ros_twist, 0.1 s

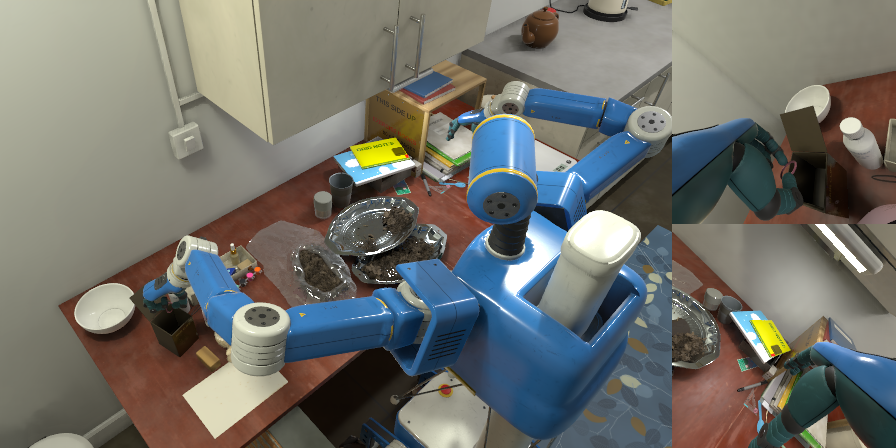R 429 -400 243, 0 0 -100, 100 0 0, 96, tips 15 -12 123, 21 106 124, 4 106 125. L 581 538 139, 0 0 -100, -54 -84 0, 8, tips 17 -28 107, 19 -57 108, 6 -45 67. Base. Camera -258 761 1179, 53 -48 -70, -68 -73 0

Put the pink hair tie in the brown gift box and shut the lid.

right_twist: {linear: {x: 0.000, y: 0.000, z: 0.000}, angular: {x: 0.00, y: 0.00, z: 0.00}}
right_gripper: {position: 0.096}
right_thumb: {thumb_x: 0.000, thumb_y: 0.000, thumb_z: 0.000}
right_index: {index_x: 0.000, index_y: 0.000, index_z: 0.000}
right_middle: {middle_x: 0.000, middle_y: 0.000, middle_z: 0.000}
left_twist: {linear: {x: 0.014, y: 0.021, z: -0.080}, angular: {x: 0.00, y: 0.00, z: 0.00}}
left_gripper: {position: 0.005}
left_thumb: {thumb_x: -0.005, thumb_y: 0.017, thumb_z: 0.000}
left_index: {index_x: 0.000, index_y: -0.010, index_z: 0.000}
left_middle: {middle_x: 0.000, middle_y: 0.000, middle_z: 0.000}
cmd_vel: {linear: {x: 0.000, y: 0.000}, angular: {z: 0.00}}
